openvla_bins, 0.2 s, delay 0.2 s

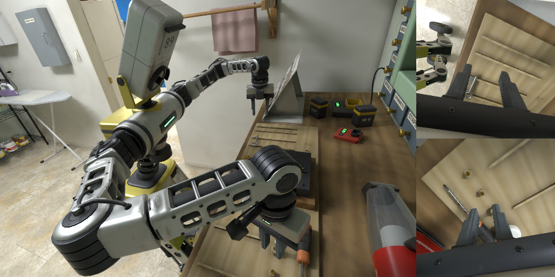R 133 223 440, 14 84 52, -71 -28 64, 23. L 233 -119 955, 14 84 52, 97 0 -26, 45. Base. Camera 539, -14 -84 -52

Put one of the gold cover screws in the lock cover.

125 144 124 125 102 112 52 128 128 128 128 128 128 104 128 128 128
